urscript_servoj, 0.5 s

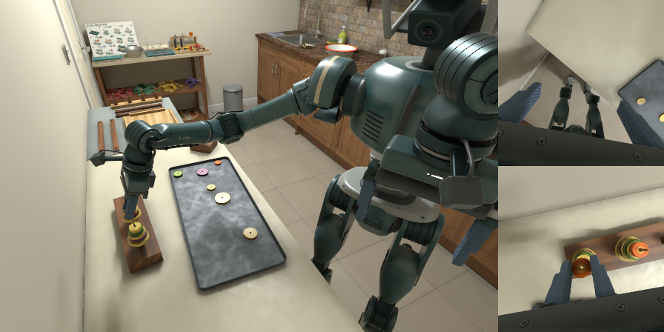R joints 48 49 -22 74 -137 92 26, 571 -498 182, 33 -16 -93, -44 -90 0, 27. L joints 122 21 -100 80 -61 97 -122, 474 81 403, 0 0 -100, 0 -100 0, 110. Torso joints 493. Base. Camera 807 68 690, -65 -49 -57, -60 80 0
servoj([0.8315, 0.8529, -0.3816, 1.2920, -2.3871, 1.6001, 0.4485]) # right
rq_move(193) # right
servoj([2.1356, 0.3717, -1.7481, 1.3974, -1.0616, 1.6982, -2.1284]) # left
rq_move(0) # left
set_torso([0.493])
set_base([0.000, 0.000, 0.0000])

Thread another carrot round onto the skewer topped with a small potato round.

servoj([0.8127, 0.8506, -0.3842, 1.2899, -2.3918, 1.5760, 0.4523]) # right
rq_move(200) # right
